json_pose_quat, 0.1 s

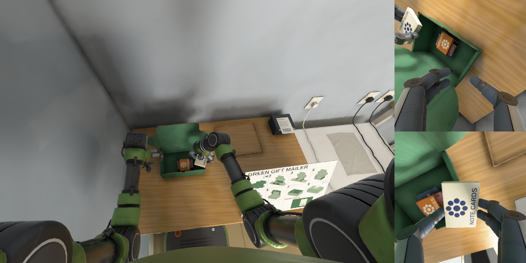R 466 -67 119, -1 0 -100, -30 -95 0, 55, tips 0 -35 145, 12 38 146, -12 36 147. L 460 168 165, 18 -38 -91, -40 82 -42, 35, tips 0 27 146, 12 -26 147, -12 -25 147. Base. Camera 100 -7 1023, 51 -5 -86, -10 -99 0
{"right": {"position": [0.466, -0.067, 0.119], "rotation": [0.002, 0.988, -0.151, -0.005], "gripper": 0.055, "thumb": [0.000, -0.035, 0.145], "index": [0.012, 0.038, 0.146], "middle": [-0.012, 0.036, 0.147]}, "left": {"position": [0.460, 0.168, 0.165], "rotation": [0.048, -0.219, 0.952, -0.209], "gripper": 0.035, "thumb": [0.000, 0.027, 0.146], "index": [0.012, -0.026, 0.147], "middle": [-0.012, -0.025, 0.147]}, "base": [0.000, 0.000, 0.000]}

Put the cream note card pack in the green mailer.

{"right": {"position": [0.468, -0.004, 0.116], "rotation": [0.000, 0.999, -0.047, -0.003], "gripper": 0.041, "thumb": [0.000, -0.025, 0.143], "index": [0.012, 0.028, 0.145], "middle": [-0.012, 0.026, 0.146]}}
